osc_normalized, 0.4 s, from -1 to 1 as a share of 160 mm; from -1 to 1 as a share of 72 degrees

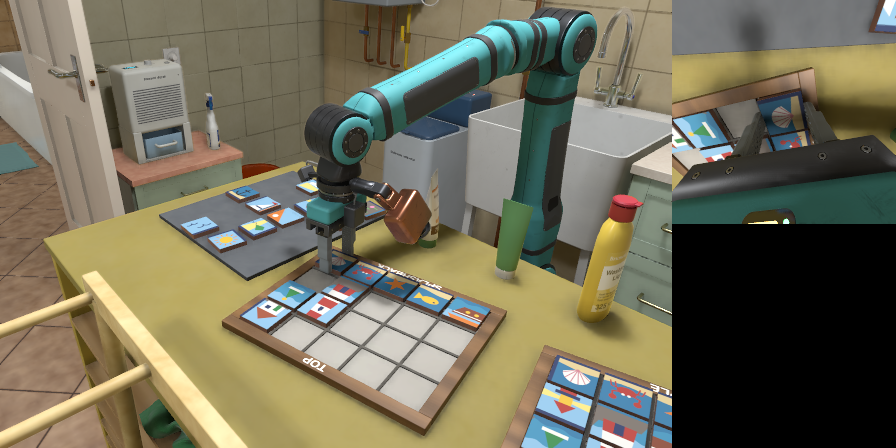R 647 -73 25, 0 0 -100, -98 -19 0, 54. Camera 1180 494 507, -60 -64 -47, -73 68 1

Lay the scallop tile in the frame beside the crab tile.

[0.000, 0.001, 0.004, 0.000, 0.001, -0.007, -0.26]
